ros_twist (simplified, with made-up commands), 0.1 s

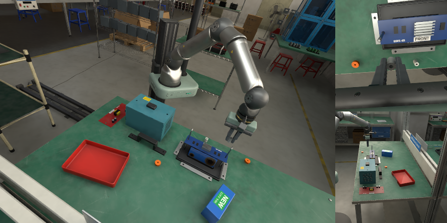R 645 34 163, 0 0 -100, -74 -67 0, 15. Base. Camera 949 -491 662, -67 39 -63, 37 91 17

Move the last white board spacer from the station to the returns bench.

twist: {linear: {x: -0.122, y: 0.071, z: -0.180}, angular: {x: 0.00, y: 0.00, z: 0.00}}
gripper: {position: 0.000}
cmd_vel: {linear: {x: 0.000, y: 0.000}, angular: {z: 0.00}}
